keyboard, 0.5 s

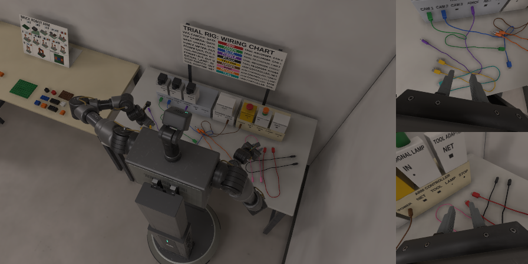R 350 1750 842, 59 59 55, 69 0 -73, 33. L -306 1664 974, 27 93 26, 69 0 -72, 36. Base. Camera 1874, -1 88 48, 100 1 0

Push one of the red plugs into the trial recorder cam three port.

R> a1 w1 L> a1 s1 B 0 0 -0.8
